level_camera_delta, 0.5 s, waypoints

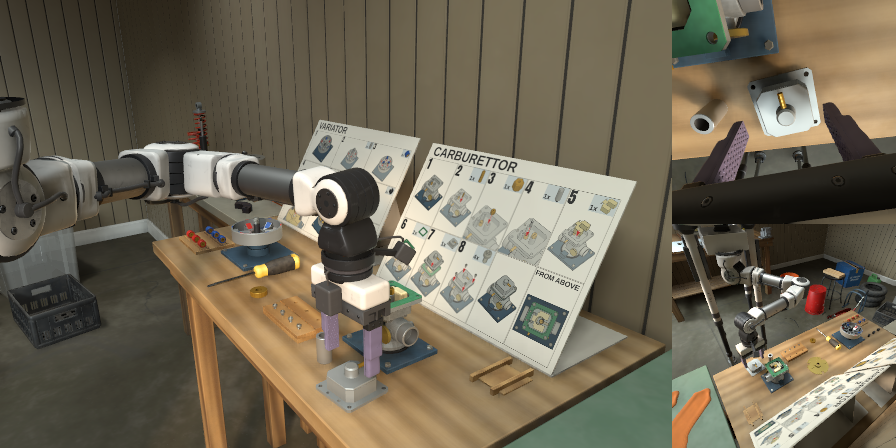R 9 404 652, 1 100 1, 61 0 -79, 76. Base. Camera 462, -1 32 95, 100 3 0

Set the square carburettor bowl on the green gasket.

R499534498500498500500
